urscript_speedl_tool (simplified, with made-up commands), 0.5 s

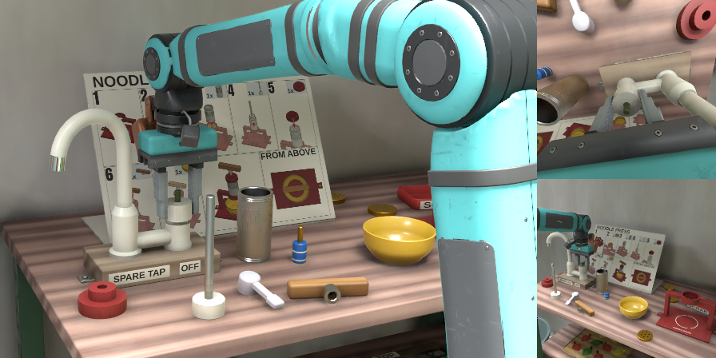R -123 418 1218, 1 100 0, -86 0 -51, 42. Camera 515, 1 29 96, 100 -4 0

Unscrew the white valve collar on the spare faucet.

speedl(in_tool([0.001, -0.002, -0.001, -0.01, -0.02, -1.57]), a=5)
rq_move(181)
